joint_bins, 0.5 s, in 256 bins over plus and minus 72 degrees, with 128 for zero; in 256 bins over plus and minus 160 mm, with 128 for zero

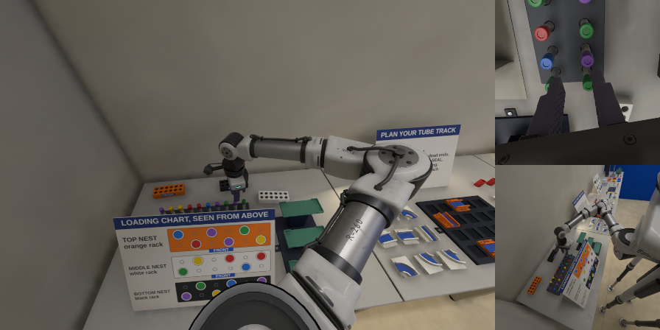R joints 47 106 -96 119 102 -77 138, 654 91 943, -1 1 -100, 93 37 0, 28. Torso joints 667. Base. Camera 253 8 1465, 74 7 -67, 9 -100 0

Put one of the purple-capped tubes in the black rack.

125 127 125 126 126 129 136 65 128 128 128 128
